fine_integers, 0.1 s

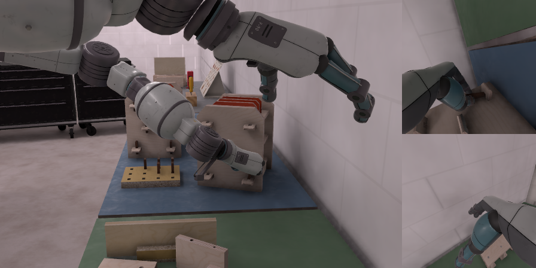R 905 -433 457, 48 51 -72, 73 -69 0, 119, tips 21 -14 152, 34 129 154, 9 130 155. L 958 266 99, 31 86 -40, -91 40 15, 0, tips 23 -47 153, 25 -70 155, 9 -56 79. Base. Camera 705 -1005 565, 7 96 -26, 100 -7 -1
90451,-43320,45655,-24486,-10508,-9923,11900,2122,-1384,15178,3360,12898,15397,896,13002,15463,95799,26603,9942,-10558,18074,8816,0,2330,-4677,15282,2470,-7049,15451,874,-5585,7866,0,0,0

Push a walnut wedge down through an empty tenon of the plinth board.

90455,-43323,45589,-24482,-10506,-9916,11900,2120,-1369,15205,3358,12957,15395,892,13021,15461,95993,26597,9540,-10570,18097,8847,0,2724,-6364,14685,2729,-5391,14837,872,-5538,7884,9,9,1
